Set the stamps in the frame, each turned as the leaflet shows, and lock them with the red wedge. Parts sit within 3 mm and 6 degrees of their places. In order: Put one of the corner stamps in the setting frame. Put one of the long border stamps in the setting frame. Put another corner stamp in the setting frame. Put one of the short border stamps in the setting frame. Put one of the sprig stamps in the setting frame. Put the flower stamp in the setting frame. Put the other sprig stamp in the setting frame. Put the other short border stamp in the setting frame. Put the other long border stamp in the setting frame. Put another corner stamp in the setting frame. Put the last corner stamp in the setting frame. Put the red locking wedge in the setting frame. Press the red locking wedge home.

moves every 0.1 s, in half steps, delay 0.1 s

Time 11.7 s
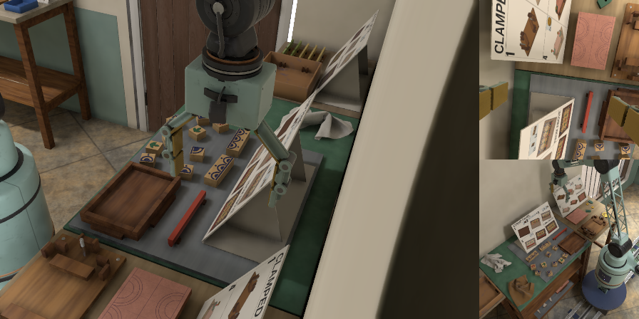C538 R503630395500600500406500535176e406496441

hold
B497500500
B491500500
B481500500
B471500500
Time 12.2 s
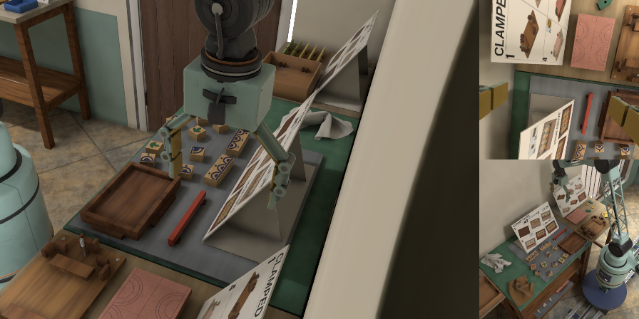C538 R502630393500600500406500535176e405496439

B461500500
B454500500
B447500500
B442500500
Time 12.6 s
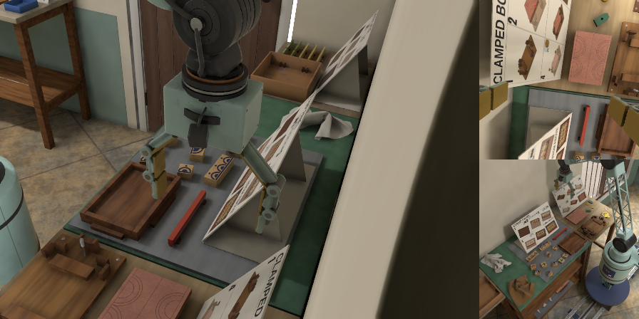C538 R497630377500600500406500535176e400496425

B437500500
B434500501
B433500501
B434500500
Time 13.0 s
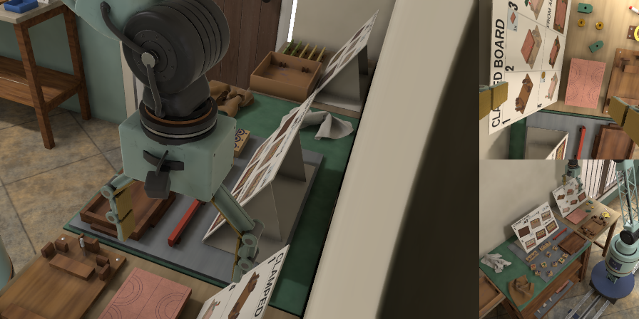C538 R487630352500600500406500535176e391496401

B436500500
B439500500
B443500500
B449500500
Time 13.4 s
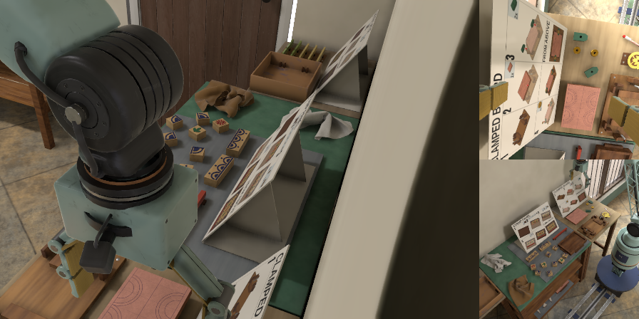C538 R478630327500600500406500535176e381496375

B456500500
B464500500
B473500500
B483500500
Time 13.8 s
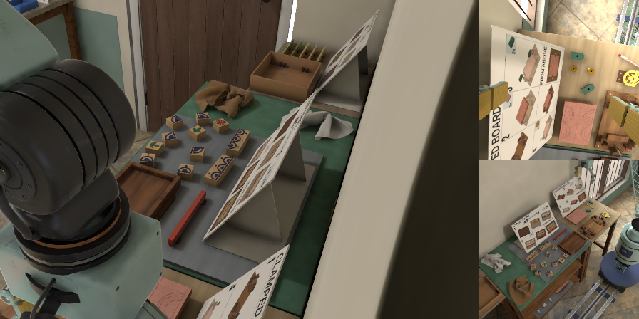C538 R472630312500600500406500535176e375496357

hold
hold
hold
hold
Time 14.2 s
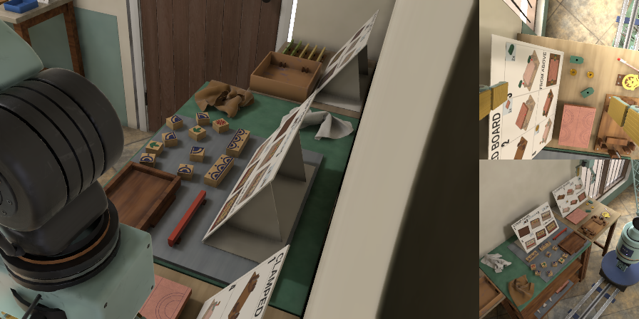C538 R471630308500600500406500535176e373496353

hold
hold
R500500511500500500460
R498500525500498500460
R496500561500494500460
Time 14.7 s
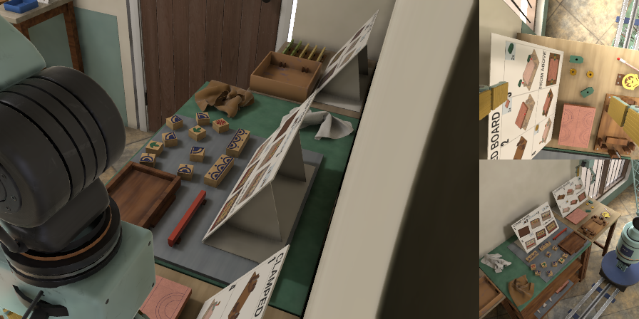C538 R471630309500600500406500535176e373496354

R496500596500490500460
R494498621500488500460
R494498632500486500460
R492498636502486501460
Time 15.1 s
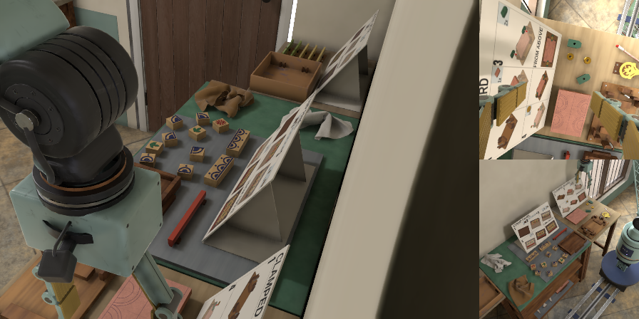C538 R470630330500600499404500528116e370493362

R491498638504486502460
R492500636504486500460
R492500636504486500472
R493502638506488501500
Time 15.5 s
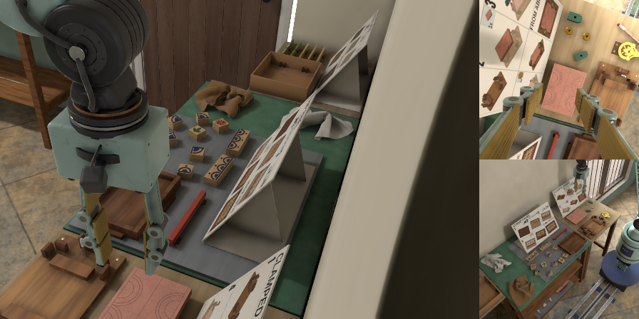C538 R468630359500600498402501518058e365490374

R494508637506488501500
R494520637506486501500
R491532638506486501500
R493544638506486502500
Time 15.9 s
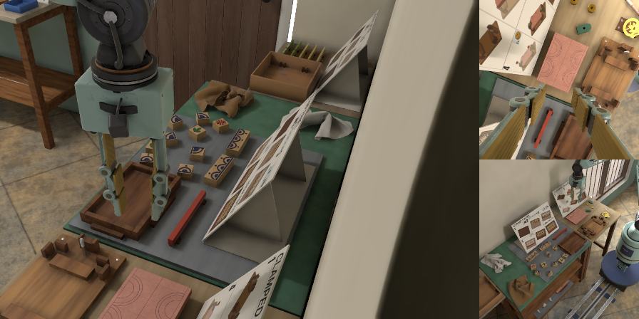C538 R466632388501600497400501508052e363490383

R493548638506486501500
R493550638506486501500
R492550636506486501500
R491552638506486501500
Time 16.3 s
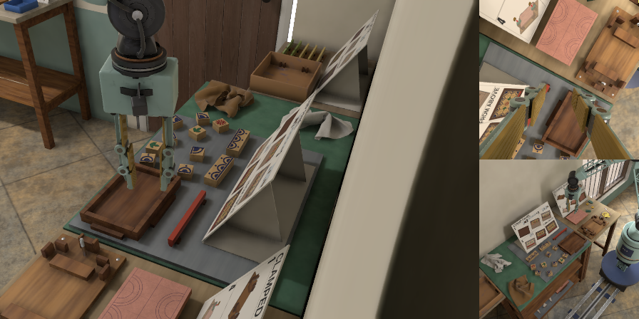C538 R465642417500600497400500498052e369492394

R494552637506488501500
R493550638506488501500
R495552639507486499500
R493552638507486499500
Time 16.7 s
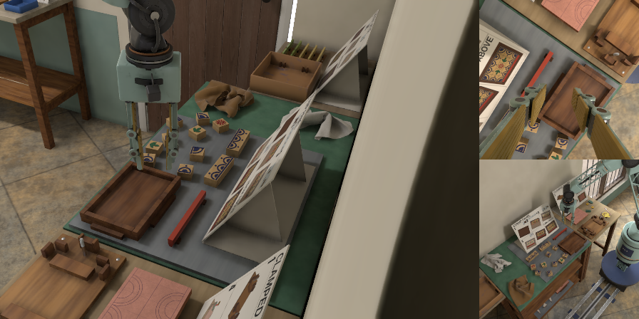C538 R463653445500600497401499489052e376497408

R491552638506486501500
R494550637506486501500
R495552639507486499500
R493552638507486499500
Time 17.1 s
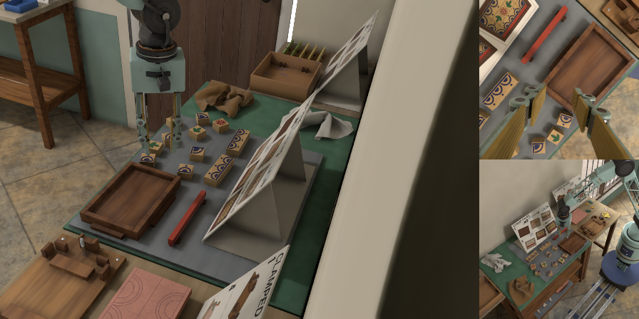C538 R462664474499600497402499479052e383504425

R493552638506486501500
R494552637506488501500
R494552637507488499500
R495548628505488498500
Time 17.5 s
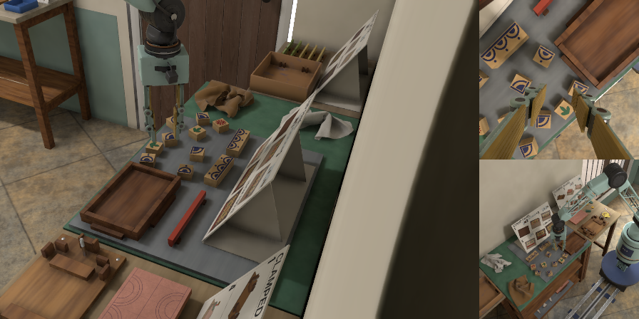C538 R460674503499600498405498470052e389515444

R495542613505488498500
R498530577
R500516541507496499500
R502506516
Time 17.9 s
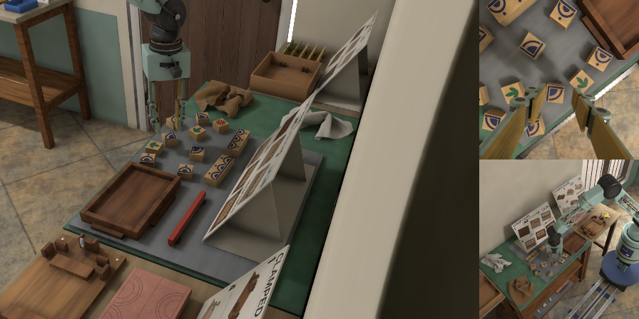C538 R459682523500600497407499464052e392525459

hold
hold
hold
R503514503
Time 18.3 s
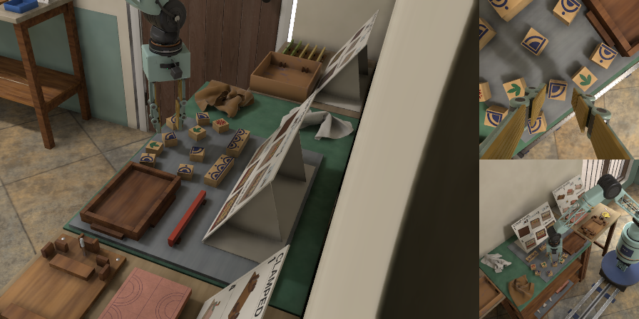C538 R459682524500600500407500463052e392526460

R503530508
R501540507
R501536503
R500528500
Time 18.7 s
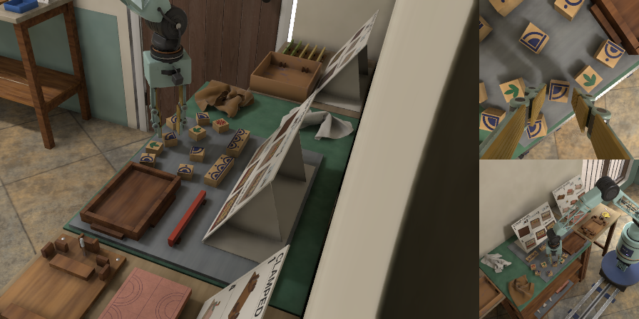C538 R459688525500600500407500463052e394528462

R500520500
R500508500
hold
hold
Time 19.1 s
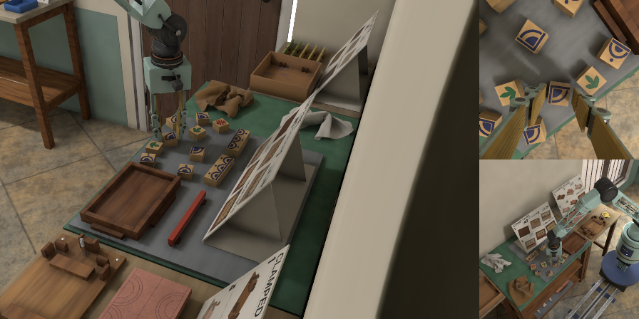C538 R459692525500600500407500463052e395530463

R500500500500500500476
R500500500
hold
hold
hold
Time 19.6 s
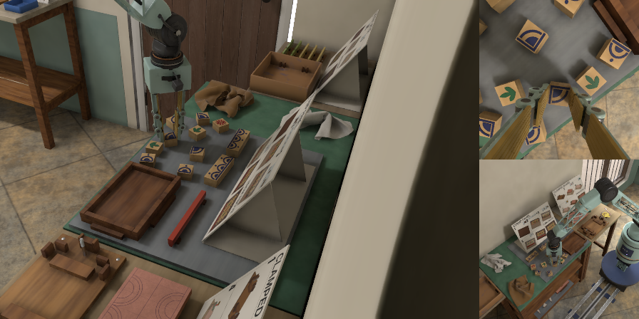C538 R459692525500600500407500463039e395530463

hold
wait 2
R500488500
R500472500
R501446498
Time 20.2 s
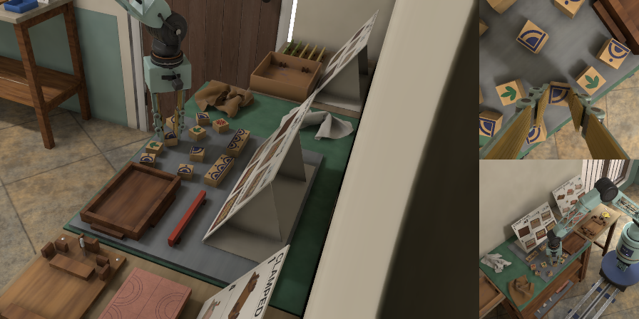C538 R459691525500600500407500463038e395530463

R499428493
R495436472499506502500
R493460445499514502500
R491484409499522502500
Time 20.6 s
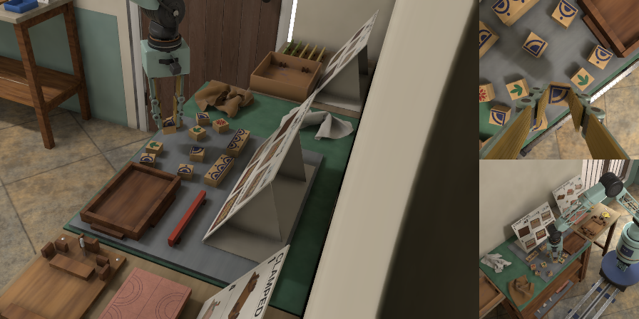C538 R459678523501600501407501464038e391523457

R487492383497526501500
R483498371497530501500
R482500368497532501500
R483500367495530502500
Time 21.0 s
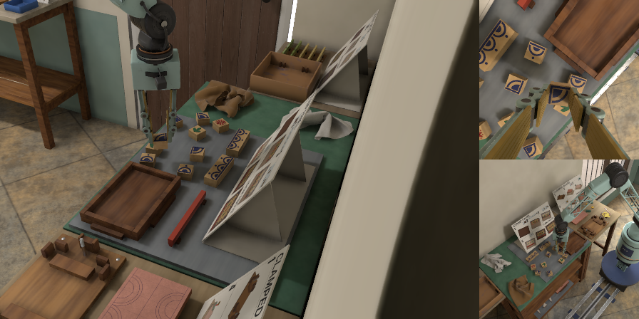C538 R456676497501600502401501485038e387514444

R483500367495530502500
R485500367495530502500
R485500367495530502500
R485500367495532502500
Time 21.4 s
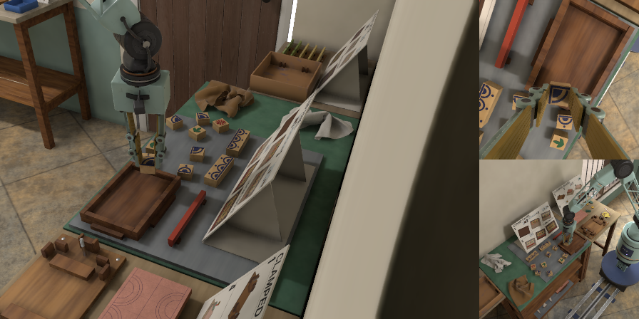C538 R453676469501600502400501507038e384506428

R484500369495530502500
R484502378495528502500
R486502394495526502500
R492504427493518501500
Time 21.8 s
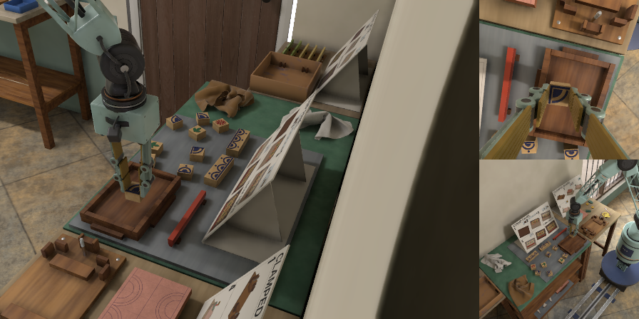C538 R449677443500600503404500529038e381500413

R496502459493508501500
R498500484
hold
R501500503498500499500
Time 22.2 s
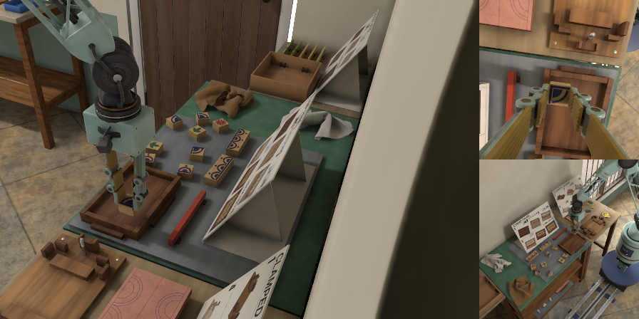C538 R448677435500600500406500534038e381499409

hold
R500500500
R501502498
R499516497
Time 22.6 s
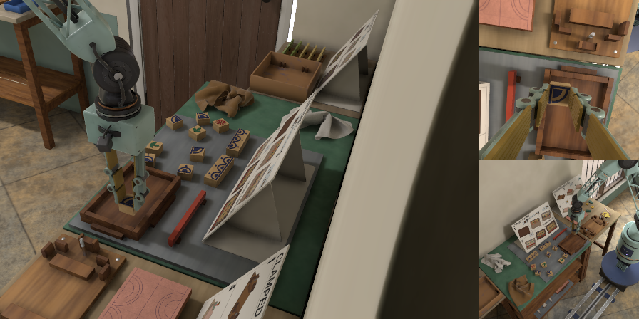C538 R448677435500600500406500535038e381499409

R499530497
R500538500
R501536498
R502530496
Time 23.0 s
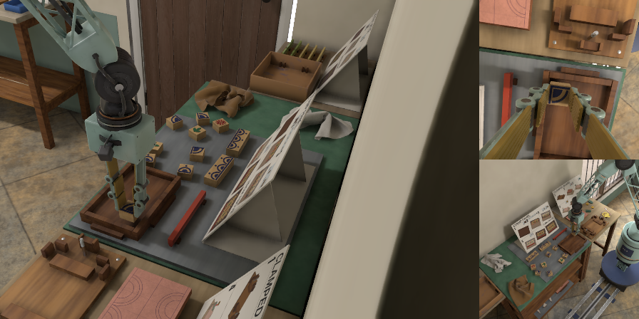C538 R448683435500600500406500535038e385501410

R503522493
R503514493
R502510494500500500510
R502504496500500500505
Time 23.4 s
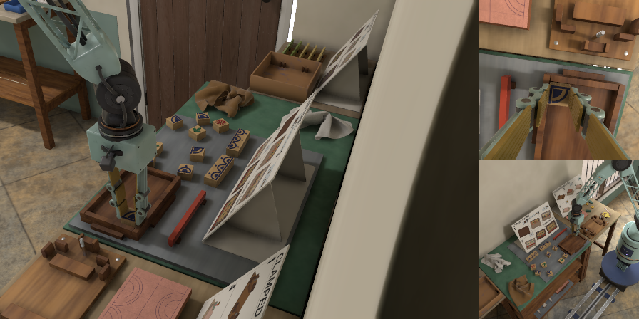C538 R449688434500600500406500535038e389504411

R501502498
hold
hold
hold
R500488500
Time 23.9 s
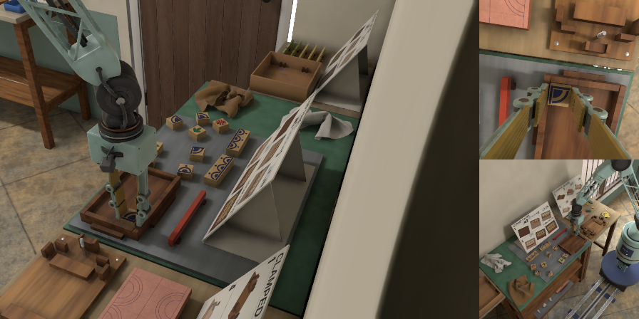C538 R449688433500600500406500535043e389504411

R503476503
R513466516
R529468534500502500500
R555478560
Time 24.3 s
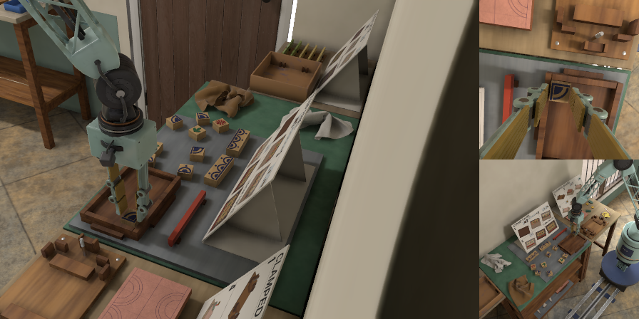C538 R450684434500600500406500535043e387502410

R576492582499502502508
R590502599
R592502605500502500500
R592502605503502497500
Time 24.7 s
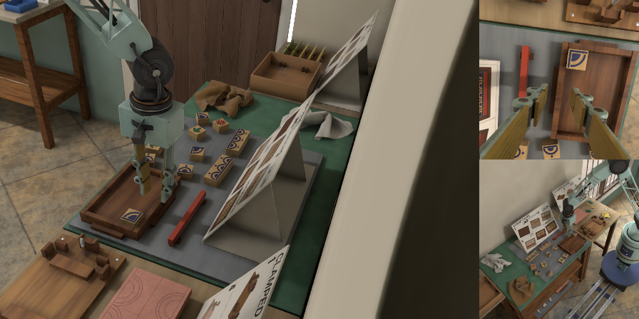C538 R464681450499600499407499536050e393508419

R593504603503502497500
R593504603503502497500
R593508603504502495500
R587514596504504495500
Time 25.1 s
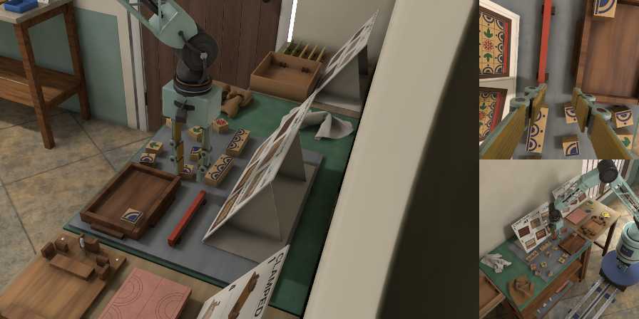C538 R483681472498600498407499538051e405520431

R577518585
R553516559
R530510532
R512502512
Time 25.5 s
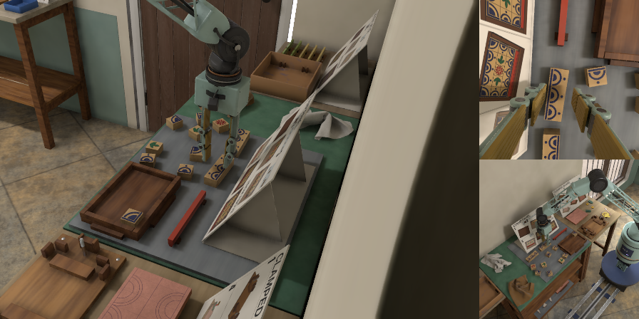C538 R499684489497600498408498539051e415534442

hold
hold
hold
R500514500
